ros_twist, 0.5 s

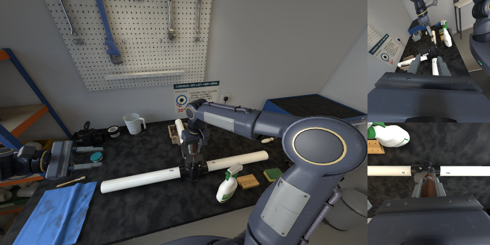R 431 -157 280, 1 0 -100, -8 100 0, 27. L 403 210 374, 14 -94 -30, -88 3 -48, 42. Base. Camera 55 -18 744, 78 -18 -60, -23 -97 0

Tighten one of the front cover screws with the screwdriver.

right_twist: {linear: {x: 0.000, y: 0.000, z: 0.000}, angular: {x: 0.00, y: 0.01, z: -1.04}}
right_gripper: {position: 0.000}
left_twist: {linear: {x: 0.000, y: 0.000, z: 0.000}, angular: {x: 0.00, y: 0.00, z: 0.00}}
left_gripper: {position: 0.042}
cmd_vel: {linear: {x: 0.000, y: 0.000}, angular: {z: 0.000}}
